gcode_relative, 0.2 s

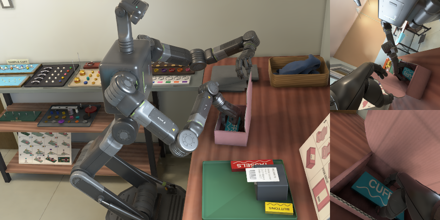R 464 14 29, 1 0 -100, 99 -10 1, 57, tips 16 9 124, 24 81 125, 6 81 125, -10 43 56, -22 42 51. L 524 187 193, 18 -60 -78, 52 73 -45, 50, tips 15 -14 124, 24 -80 126, 7 -80 125, -10 -40 66, -21 -39 60. Base. Camera 488 -1522 1083, -18 83 -52, 98 15 -10

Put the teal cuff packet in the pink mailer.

T1 G91 G1 X0.1 Y-0.1 Z-7.6 A0.0 B0.0 C0.0 S42.4
T2 G91 G1 X0.0 Y0.0 Z0.0 A0.0 B0.0 C0.0 S50.5
